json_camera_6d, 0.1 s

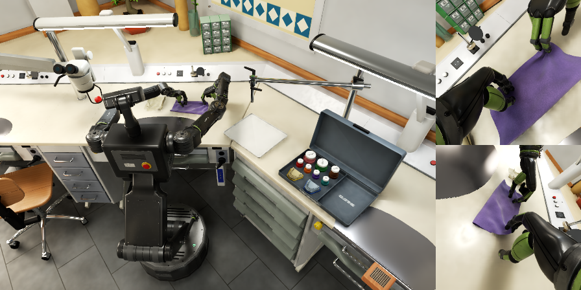R -53 -285 1967, 6 70 71, -96 -15 23, 51, tips 14 14 124, 24 80 125, 6 80 126, -10 40 66, -21 39 59. L -236 -282 2003, 21 71 67, -48 67 -57, 10, tips 15 -34 124, 24 -59 126, 6 -59 125, -10 -40 66, -22 -39 59. Base. Camera 1235, -6 -70 -71
{"right": {"position": [-0.053, -0.285, 1.967], "rotation": [-0.264, 0.699, -0.664, -0.963, -0.149, 0.225], "gripper": 0.051, "thumb": [0.014, 0.014, 0.124], "index": [0.024, 0.080, 0.125], "middle": [0.006, 0.080, 0.126], "ring": [-0.010, 0.040, 0.066], "little": [-0.021, 0.039, 0.059]}, "left": {"position": [-0.236, -0.282, 2.003], "rotation": [0.855, 0.201, -0.478, -0.475, 0.673, -0.567], "gripper": 0.010, "thumb": [0.015, -0.034, 0.124], "index": [0.024, -0.059, 0.126], "middle": [0.006, -0.059, 0.125], "ring": [-0.010, -0.040, 0.066], "little": [-0.022, -0.039, 0.059]}, "base": [0.000, 0.000, 0.000]}

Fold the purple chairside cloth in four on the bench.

{"right": {"position": [-0.053, -0.285, 1.967], "rotation": [-0.264, 0.699, -0.665, -0.963, -0.150, 0.224], "gripper": 0.052, "thumb": [0.015, 0.013, 0.124], "index": [0.024, 0.080, 0.125], "middle": [0.006, 0.080, 0.125], "ring": [-0.010, 0.040, 0.066], "little": [-0.021, 0.039, 0.059]}, "left": {"position": [-0.236, -0.280, 2.005], "rotation": [0.855, 0.202, -0.478, -0.476, 0.673, -0.567], "gripper": 0.011, "thumb": [0.015, -0.034, 0.124], "index": [0.024, -0.059, 0.126], "middle": [0.006, -0.059, 0.125], "ring": [-0.010, -0.040, 0.065], "little": [-0.021, -0.039, 0.059]}, "base": [0.000, 0.000, 0.000]}
